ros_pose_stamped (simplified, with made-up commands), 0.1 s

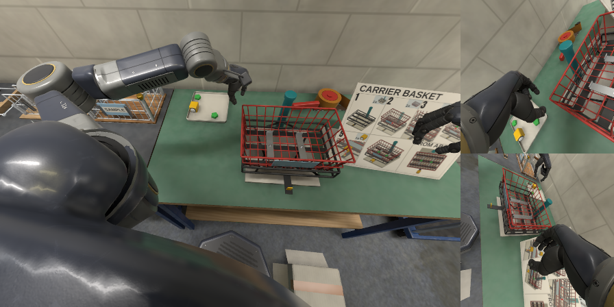R 525 -284 278, 0 0 -100, 26 97 0, 30, tips 15 24 124, 21 70 125, 4 69 125, -13 70 122, -27 72 109. L 527 225 220, 12 -4 -99, -98 14 -12, 18, tips 15 -23 124, 15 -70 126, 6 -43 75, -10 -40 66, -21 -39 60. Base. Head 28 58. Camera 95 32 615, 47 24 -85, 46 -89 0
right_pose: {position: {x: 0.5251, y: -0.2837, z: 0.2783}, orientation: {x: 0.130, y: 0.992, z: -0.002, w: 0.001}}
right_gripper: {position: 0.0302}
right_thumb: {thumb_x: 0.0153, thumb_y: 0.0241, thumb_z: 0.1242}
right_index: {index_x: 0.0213, index_y: 0.0696, index_z: 0.1252}
right_middle: {middle_x: 0.0039, middle_y: 0.0690, middle_z: 0.1253}
right_ring: {ring_x: -0.0126, ring_y: 0.0701, ring_z: 0.1220}
right_little: {little_x: -0.0273, little_y: 0.0720, little_z: 0.1092}
left_pose: {position: {x: 0.5269, y: 0.2252, z: 0.2198}, orientation: {x: -0.654, y: 0.754, z: -0.052, w: 0.032}}
left_gripper: {position: 0.0184}
left_thumb: {thumb_x: 0.0147, thumb_y: -0.0232, thumb_z: 0.1241}
left_index: {index_x: 0.0152, index_y: -0.0703, index_z: 0.1258}
left_middle: {middle_x: 0.0064, middle_y: -0.0430, middle_z: 0.0748}
left_ring: {ring_x: -0.0096, ring_y: -0.0400, ring_z: 0.0658}
left_little: {little_x: -0.0214, little_y: -0.0387, little_z: 0.0597}
base: {forward: 0.0000, left: 0.0000, turn_left: 0.000}
head: {pan: 0.481, tilt: 1.014}

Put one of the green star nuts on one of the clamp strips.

right_pose: {position: {x: 0.5251, y: -0.2836, z: 0.2783}, orientation: {x: 0.130, y: 0.992, z: -0.002, w: 0.001}}
right_gripper: {position: 0.0300}
right_thumb: {thumb_x: 0.0150, thumb_y: 0.0238, thumb_z: 0.1242}
right_index: {index_x: 0.0213, index_y: 0.0691, index_z: 0.1248}
right_middle: {middle_x: 0.0039, middle_y: 0.0689, middle_z: 0.1254}
right_ring: {ring_x: -0.0126, ring_y: 0.0702, ring_z: 0.1220}
right_little: {little_x: -0.0273, little_y: 0.0727, little_z: 0.1089}
left_pose: {position: {x: 0.5269, y: 0.2250, z: 0.2198}, orientation: {x: -0.655, y: 0.753, z: -0.052, w: 0.033}}
left_gripper: {position: 0.0570}
left_thumb: {thumb_x: 0.0147, thumb_y: 0.0038, thumb_z: 0.1251}
left_index: {index_x: 0.0182, index_y: -0.0963, index_z: 0.1268}
left_middle: {middle_x: 0.0044, middle_y: -0.0670, middle_z: 0.1168}
left_ring: {ring_x: -0.0096, ring_y: -0.0399, ring_z: 0.0657}
left_little: {little_x: -0.0210, little_y: -0.0392, little_z: 0.0594}
